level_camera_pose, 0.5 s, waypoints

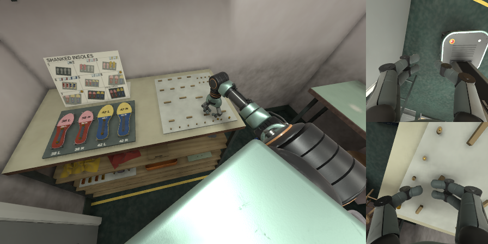R 166 626 548, 0 100 0, -72 0 69, 15, tips 0 -17 130, 12 15 131, -12 16 131. L -327 738 -121, -9 99 -10, 86 12 49, 30, tips 0 24 145, 12 -23 147, -12 -23 147. Base. Head -36 52. Camera 1512, 0 79 61, 100 0 0
R542656387500600500428500569015t500500500i500500500m500500500 L418685220491599490586512549030t500500500i500500500m500500500 B500500500 E500500

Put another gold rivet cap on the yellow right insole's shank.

R552657385500600500446500584015
